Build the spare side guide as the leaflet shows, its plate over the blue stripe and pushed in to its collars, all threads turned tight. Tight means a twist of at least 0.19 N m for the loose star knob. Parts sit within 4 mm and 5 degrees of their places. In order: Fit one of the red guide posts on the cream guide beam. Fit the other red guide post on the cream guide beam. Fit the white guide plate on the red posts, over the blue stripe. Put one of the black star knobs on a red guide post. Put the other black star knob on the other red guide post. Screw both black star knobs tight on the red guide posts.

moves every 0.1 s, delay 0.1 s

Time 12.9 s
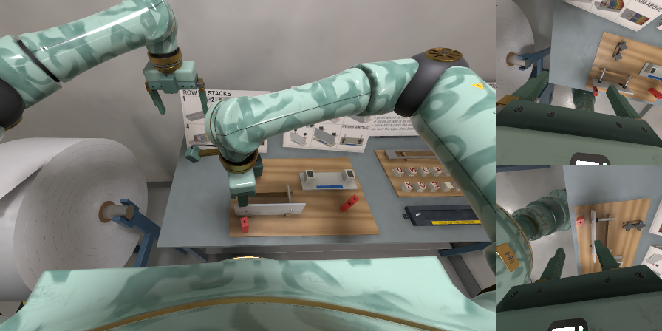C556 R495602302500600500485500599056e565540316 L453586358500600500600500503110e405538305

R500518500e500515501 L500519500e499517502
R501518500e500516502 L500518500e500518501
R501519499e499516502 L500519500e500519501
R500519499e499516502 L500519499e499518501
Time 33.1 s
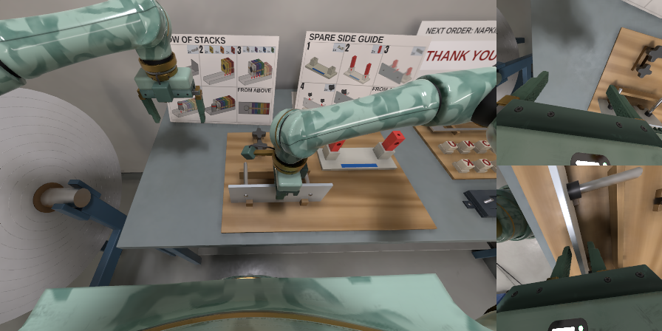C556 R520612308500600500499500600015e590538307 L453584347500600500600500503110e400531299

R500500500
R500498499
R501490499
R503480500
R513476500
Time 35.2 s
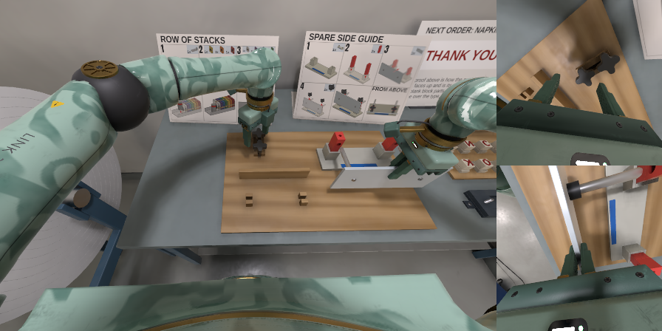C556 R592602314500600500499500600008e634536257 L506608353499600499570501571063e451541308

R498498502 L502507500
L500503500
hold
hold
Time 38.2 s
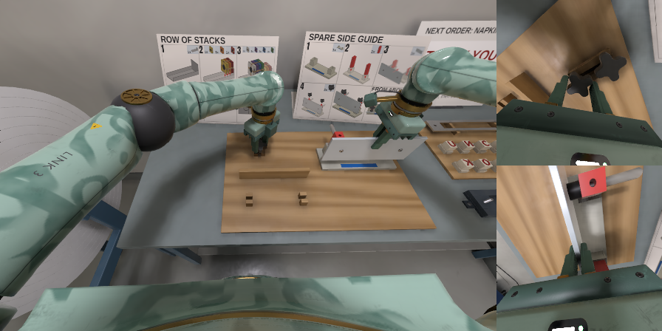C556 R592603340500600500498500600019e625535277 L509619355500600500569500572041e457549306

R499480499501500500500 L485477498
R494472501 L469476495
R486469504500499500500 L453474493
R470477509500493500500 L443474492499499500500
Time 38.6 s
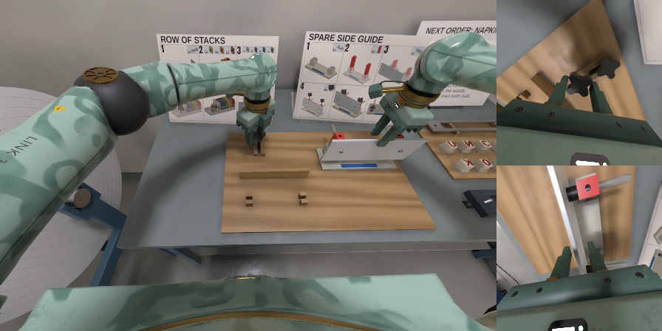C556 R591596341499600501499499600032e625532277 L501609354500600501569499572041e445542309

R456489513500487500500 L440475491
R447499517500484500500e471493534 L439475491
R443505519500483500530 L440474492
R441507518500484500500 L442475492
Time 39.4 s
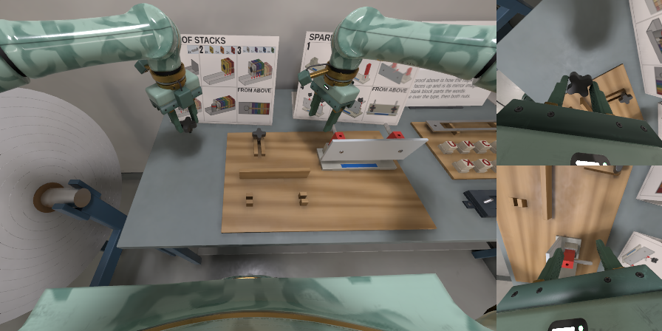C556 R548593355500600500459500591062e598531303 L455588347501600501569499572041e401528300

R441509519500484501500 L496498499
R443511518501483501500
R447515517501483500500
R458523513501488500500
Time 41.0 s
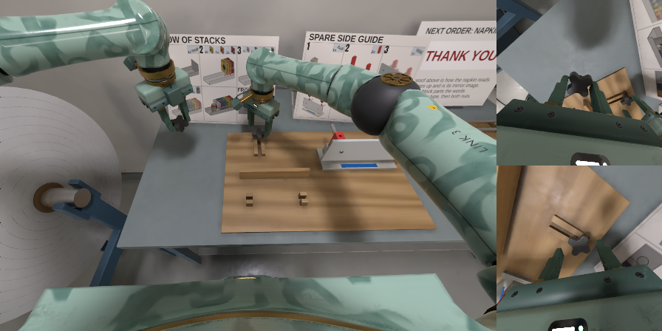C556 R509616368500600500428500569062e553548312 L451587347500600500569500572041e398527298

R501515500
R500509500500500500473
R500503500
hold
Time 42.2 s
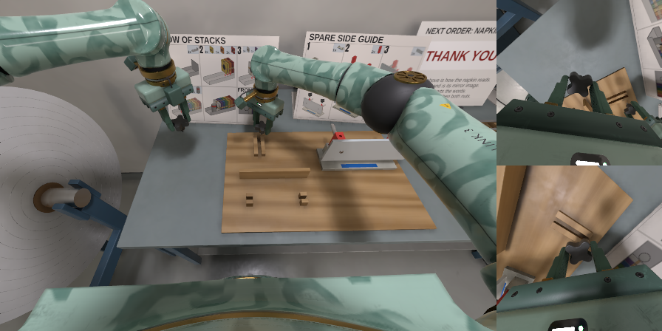C556 R512612367500600500424500565041e558546313 L452587347500600500569500573041e399527298

R525475484500454500500 L534500500
R528473480499451500500 L545499501
R531472479499450500500 L550499501
R532471479499449500500 L550499501
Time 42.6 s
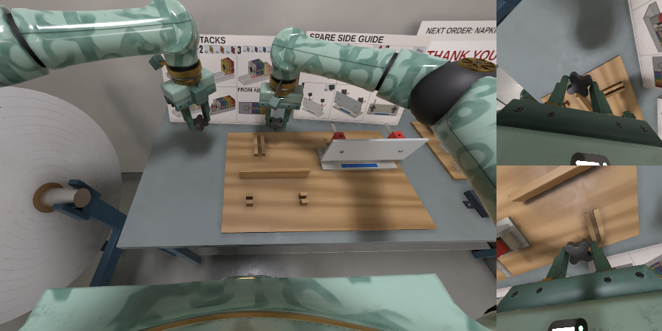C556 R523600359500600500400500503041e574541312 L468587347500600500569500572041e409526303

R531472479499452500500 L549499501
R529473481500455500500 L547499500
R522480485500465500500 L537500500
R515487490499476500500 L524500500
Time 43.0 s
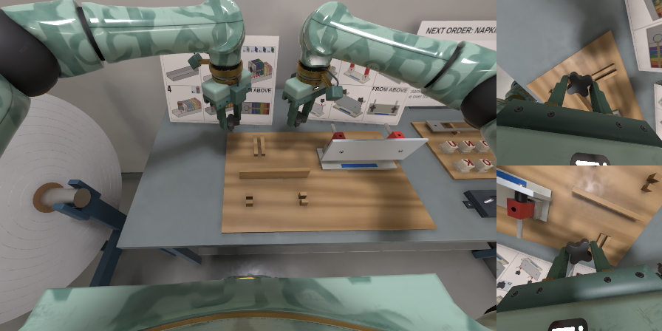C556 R536589351499600501421500439041e591539307 L489587348500600500569500572041e427526308

R506493495499488499500 L511500500
R502497498500496499500
R499499499500499500500
hold
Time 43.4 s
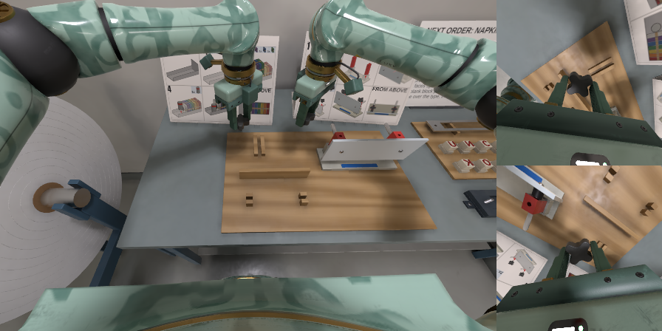C556 R539587349500600500432500427041e595539305 L493587348500600500569500573041e433526309

hold
B500496500
B500488500
B500479499
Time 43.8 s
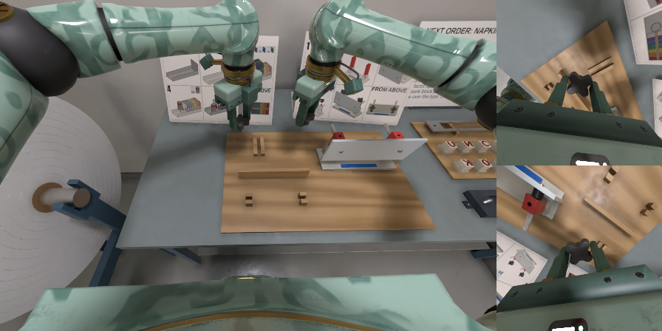C556 R539587349500600500431500427041e595539305 L494587348500600500569500572041e433526309

B500471499
B500463499
B499457498
B499453498
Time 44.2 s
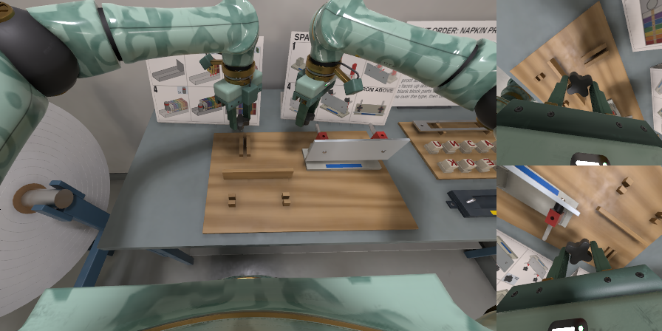C556 R538587349500600500431500427041e592539305 L493587348500600500569500572041e431526309

B500449498
B500446498
B500444498
B499445498
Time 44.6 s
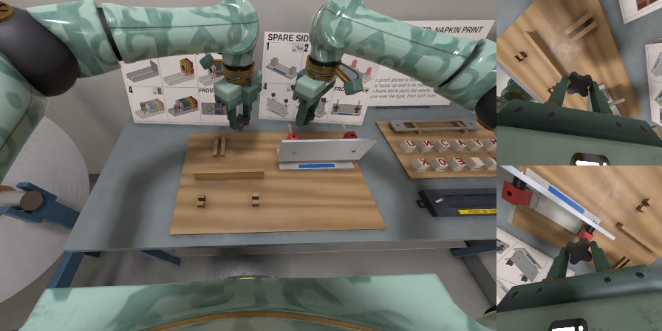C556 R538587349500600500431500427041e592539305 L493587348500600500569500572041e430526308

B499446498
B500450498
B500454499
B500460499
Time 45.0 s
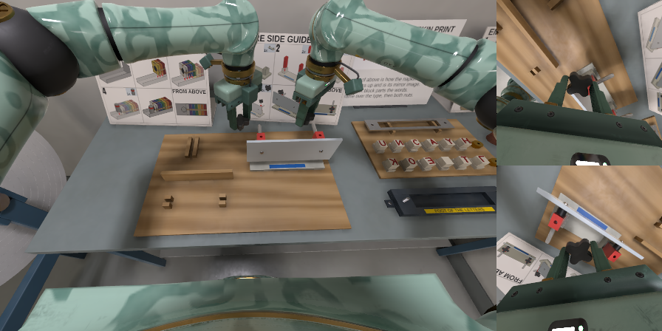C556 R538587349500600500431500427041e592539305 L493587348500600500569500572041e430526309

B500467499
B500474499
B500483499
B500491499
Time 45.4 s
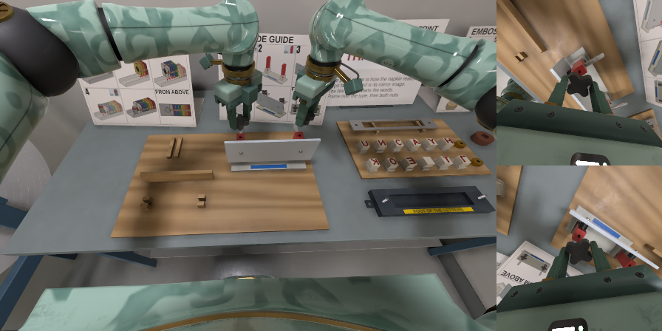C556 R538587349500600500431500427041e593539305 L493587348500600500569500572041e432526309

hold
hold
hold
hold
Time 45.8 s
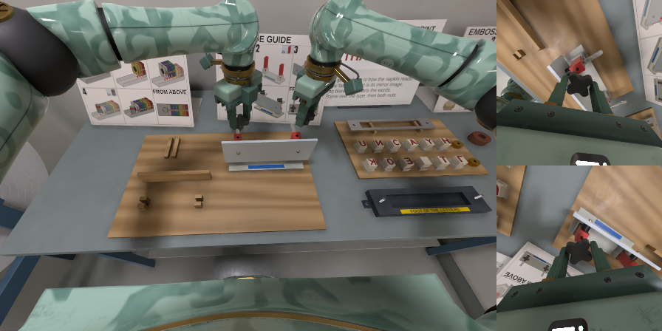C556 R538587349500600500431500427041e595539305 L493587348500600500569500572041e433526309

R500500499 L500500499
R497504499 L496503499500499500500
R493509498 L493506499500498500500
R494512498 L494509499
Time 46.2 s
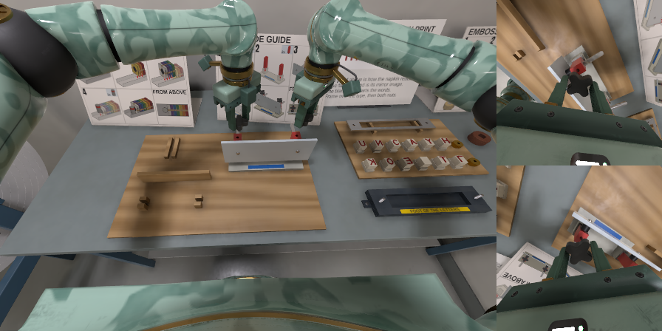C556 R537588349500600500431500427041e594539305 L492588348500600500568500573041e432526309

R498512499 L497509499
R500507499 L499505499
hold
hold
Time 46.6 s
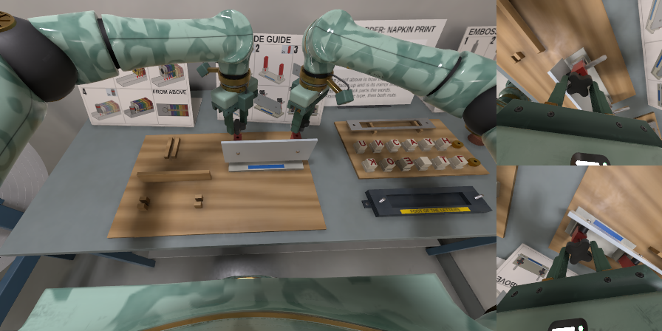C556 R536592349500600500431500427041e593542305 L491591348500600500568500574041e431528309

L500500500
L500500500
hold
hold
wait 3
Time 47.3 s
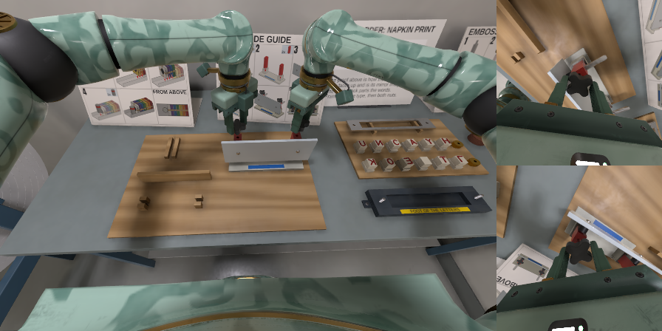C556 R536592349500600500431500427041e593542305 L491591348500600500568500574041e431528309

R500503500 L501502499
R500507501 L502505498
R500507501
R500505500 L501501499
R500503499 L500501500
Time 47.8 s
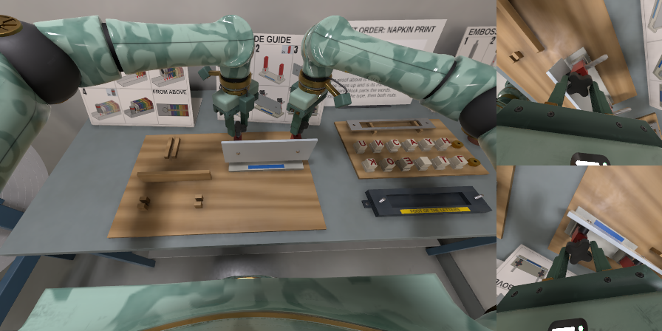C556 R536595349500600500431500427041e593544305 L492593348500600500568500574041e431529309

R501503498 L499502500
R501503498 L498502500
R501503498 L498503500
R500503499 L499503500
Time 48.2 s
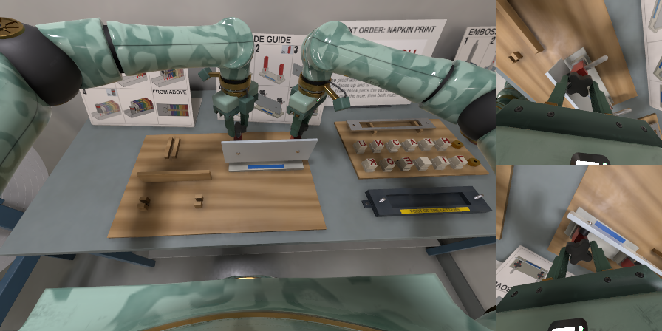C556 R537596349500600500431500427041e593545305 L491594348500600500568500574041e431530309

R500503500 L500503500
R500502500 L501503499
R500502499 L500502499
hold
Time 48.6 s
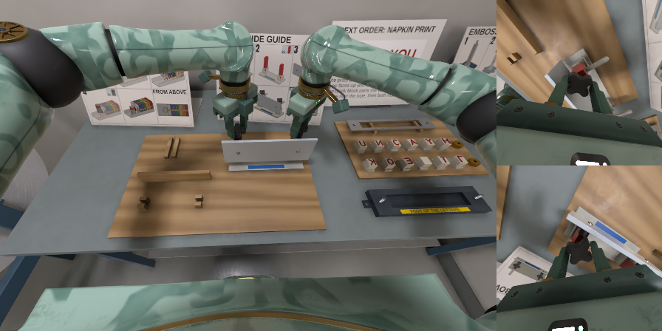C556 R537598349500600500431500427041e594545305 L491595348500600500568500574041e431531309

L500501499
hold
hold
R500501499500519500500 L500501499499521500500
R500501499500539500500 L500501499499542500500
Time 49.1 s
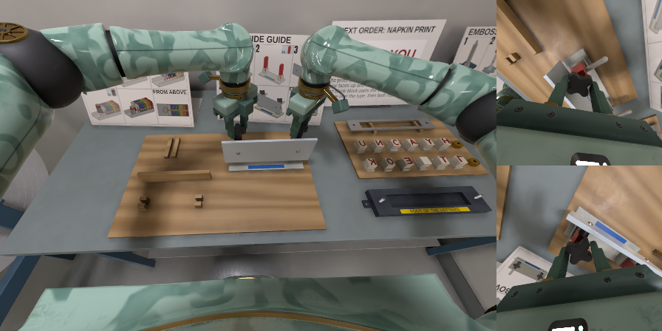C556 R537598349500600500429500430041e593546305 L491595348500600501570499571041e431531309

R500501499500549500500 L501501499499554500500
R500501499499552500500 L501501499499558500500
R500501499499554500500 L501500499499560500500
R500501499500555499500 L501500498499560500500
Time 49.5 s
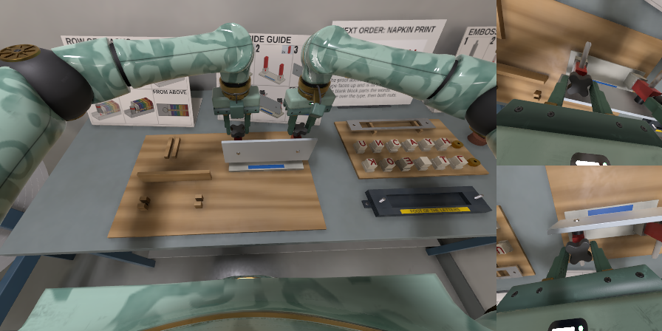C556 R537598349500600500400500495041e594542305 L491595348500600501600500499041e431536309

R500501499500555499500 L501500498499560500500
R500501499499554500500 L501500499499559500500
R501501499499551500500 L501500499498556500500
R500501499499544499500e497487501 L501500499499549500500
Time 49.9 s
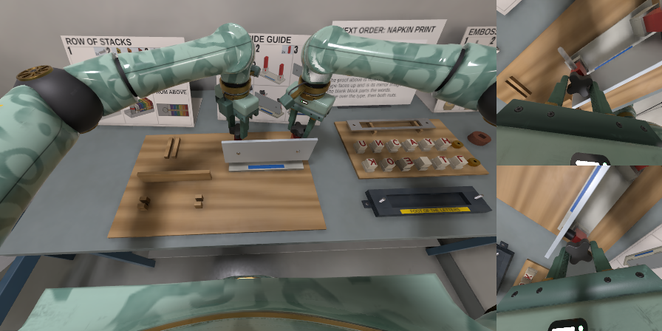C556 R537598349500600500428499570041e594537305 L491595348500600501562501422041e430542309

R500501498499527499500 L501500498499530499500
hold
hold
hold
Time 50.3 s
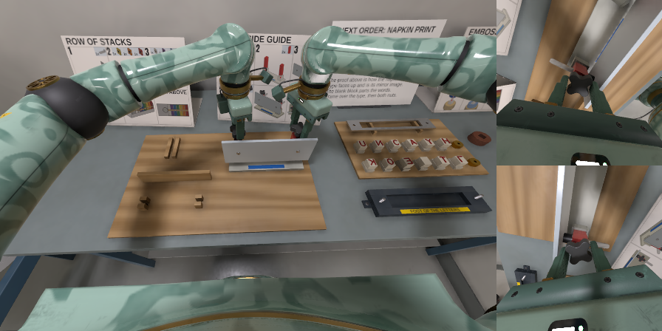C556 R537598349500600501455499589041e593533305 L491596348500600501531501405041e431546309

R501501499499500500510 L501500499499501500510
R501501499499500500504 L501500499499501500504
R500500499
hold
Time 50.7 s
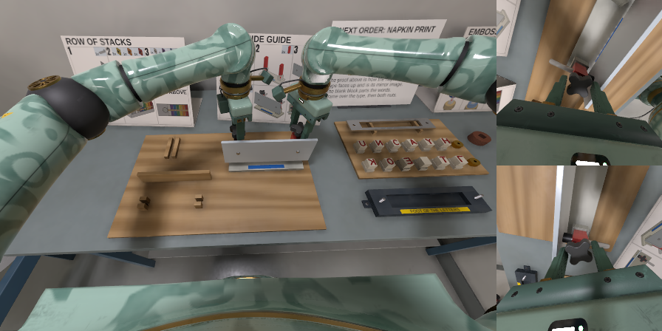C556 R537598349500600500455500589045e593533305 L491596348500600500530500404045e431546309

R500492499 L500493499
R500481500 L500482499
R500479499500489500500 L500479499500489500500
R500489499500471500500 L500489499501471500500
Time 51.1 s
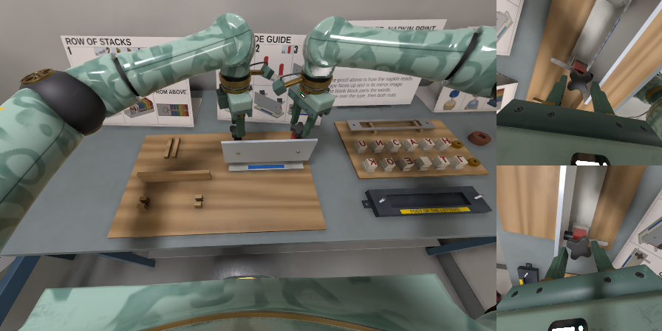C556 R537593349500600500453500588045e593531305 L491591348500600500532500405045e431544309

R500498500500456500513 L500498500501456500513
R500500500501448500500 L500500500500447500500
R500499499501443500500 L499499500500443500500
R500500499500441500500 L499499499501441500500e499487500
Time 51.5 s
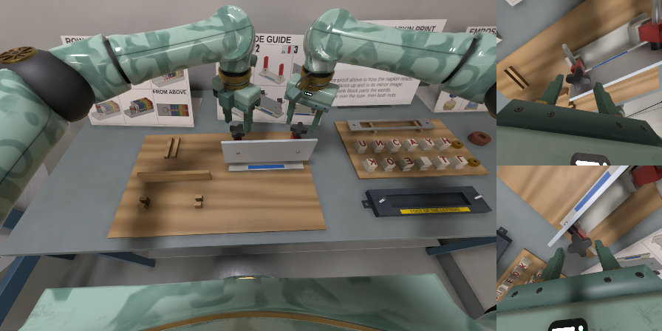C556 R537592349500600500408500539058e594534305 L491590348500600500585500447058e430537309

R500500500500444500500 L499499499501444500500
R500500500500449501500 L499500500500449500500
R500506499500463501500 L500506500500464500500
R500518499500483500500 L501517499500483500500
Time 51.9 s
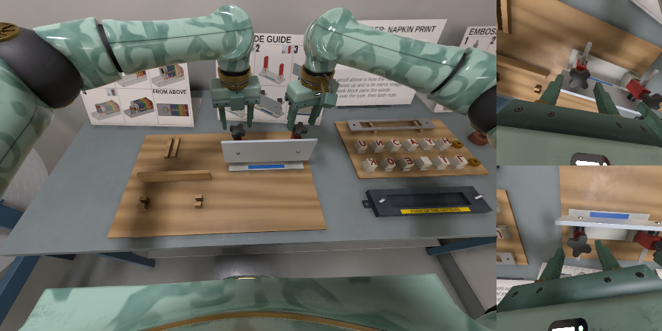C556 R537592349500600500408500462058e594541305 L491590348500600500597500523058e431531309

R500519499 L500519499
R500510500 L500510499
L500502499
hold
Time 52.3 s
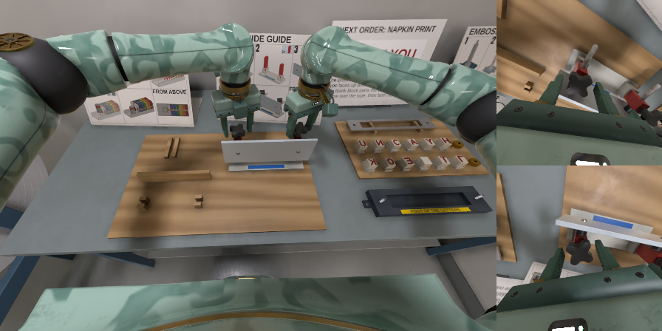C556 R537598349500600500411500454058e594546305 L491596348500600500595500530058e431533309

hold
R499499500 L499500500
R499498500500500500477 L499501500500500500477
hold
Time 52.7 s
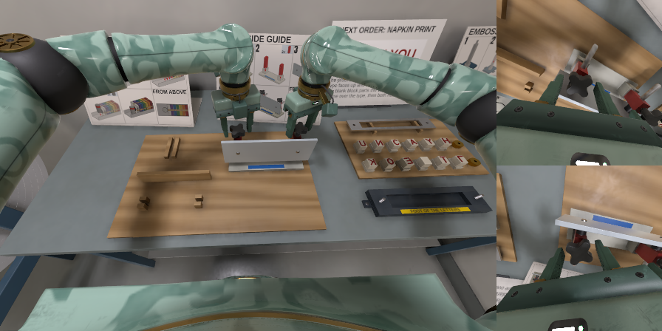C556 R536598349500600500411500455058e593545305 L491596348500600500595500530055e431533309

hold
hold
R499499500500503500500 L500499500500504500491
R499499500500519500491e501492500 L500499500500520500500
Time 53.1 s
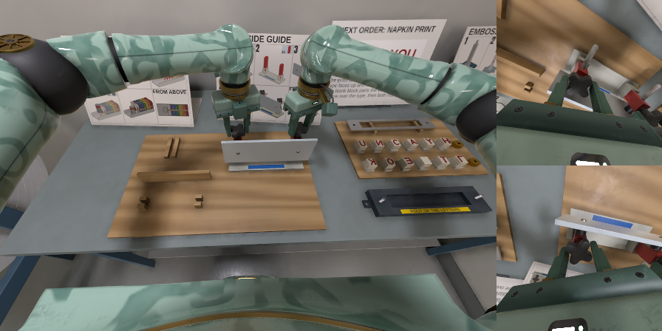C556 R536598349500600500411500455041e593545305 L491596348500600500596500530041e431533309

R500499499500537500500 L500499499500537500500
R500499499500550500500 L500499499500549500500
R500499499500557500500 L501499499499556499500
R500499499500559500500 L501499499499559499500
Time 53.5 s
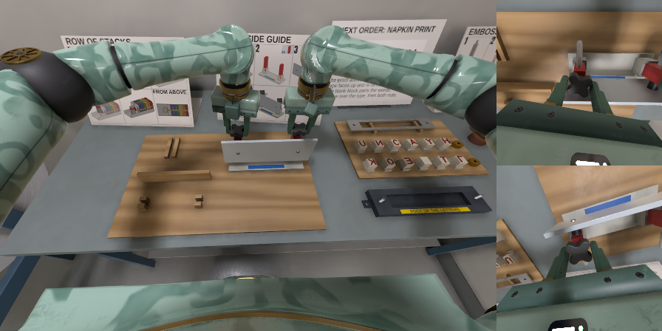C556 R536598349500600500401500513041e594541305 L491596348500600500596500471041e430537309

R500499499500559499500 L501499499499559499500
R500499499500559499500 L501499499499559499500
R500499499499559500500 L501499499499560499500
R500499499499559500500 L502499498499559499500
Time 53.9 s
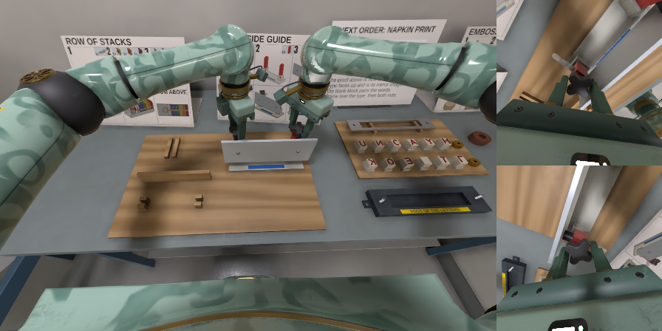C556 R536598349500600501448499585041e594536305 L491596348500600500538500407041e430544309

R500499499499559500500e496483501 L502499498499559500500
R500499499499559499500 L502499498499559499500
R500499499499560500500 L501499498498560499500
R499499499499559500500 L501499498498559499500e505515498
